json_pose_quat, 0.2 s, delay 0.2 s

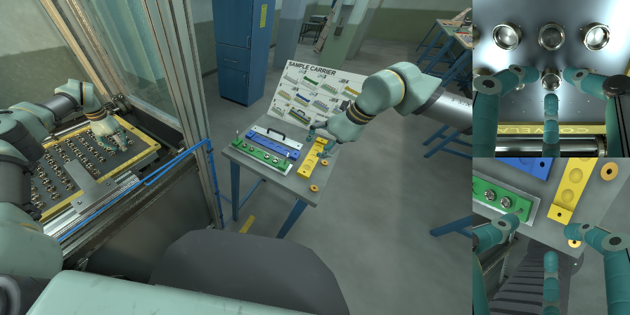R 531 -219 160, 20 18 -96, -60 -76 -27, 48, tips 0 -47 147, 21 12 147, -21 12 147. L 535 586 57, 0 0 -100, 100 3 0, 32, tips 0 24 147, 21 -12 147, -21 -12 147. Base. Head 8 47. Camera 105 13 533, 67 9 -73, 14 -99 0
{"right": {"position": [0.531, -0.219, 0.160], "rotation": [0.120, -0.935, 0.328, -0.064], "gripper": 0.048, "thumb": [0.000, -0.047, 0.147], "index": [0.021, 0.012, 0.147], "middle": [-0.021, 0.012, 0.147]}, "left": {"position": [0.535, 0.586, 0.057], "rotation": [0.003, 0.697, 0.717, 0.000], "gripper": 0.032, "thumb": [0.000, 0.024, 0.147], "index": [0.021, -0.012, 0.147], "middle": [-0.021, -0.012, 0.147]}, "base": [0.000, 0.000, 0.000], "head": [0.140, 0.821]}

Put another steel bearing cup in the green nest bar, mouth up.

{"right": {"position": [0.531, -0.220, 0.160], "index": [0.022, 0.012, 0.146], "middle": [-0.022, 0.013, 0.147]}, "left": {"position": [0.535, 0.587, 0.053], "index": [0.020, -0.012, 0.147]}, "head": [0.138, 0.821]}
